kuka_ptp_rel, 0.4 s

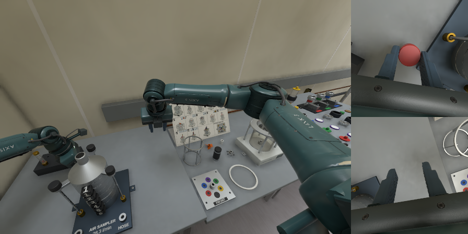R joints 92 29 -90 94 -108 85 75, 546 -106 222, 34 -5 -94, -16 -99 -1, 42. L joints 88 34 -113 63 -66 56 -51, 593 219 75, 9 -28 -95, -94 -33 1, 34. Torso joints 488. Base. Camera 113 -30 574, 78 -28 -56, -34 -94 0

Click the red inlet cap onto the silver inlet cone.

R: PTP_REL {A1 -0.23, A2 -0.02, A3 0.39, A4 -0.02, A5 -0.17, A6 0.28, A7 -0.09}
L: PTP_REL {A1 14.67, A2 5.68, A3 -4.12, A4 15.27, A5 -1.18, A6 2.71, A7 21.35}
L: GRIP(22.4)
